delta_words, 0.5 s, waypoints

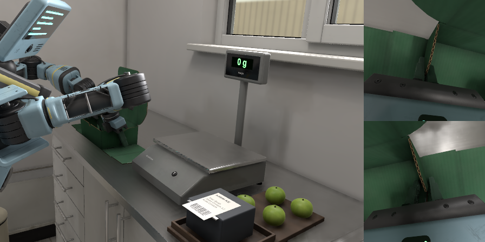R -216 444 1315, 32 92 23, 60 -1 -80, 24. L -343 442 1509, 32 92 23, 58 0 -81, 3. Base. Camera 464, 1 25 97, 100 -5 0

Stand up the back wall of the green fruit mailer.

R right 4 down 19 away 2 tipaway 0 L left 1 down 8 near 1 tipright 1 open 1 B500500500
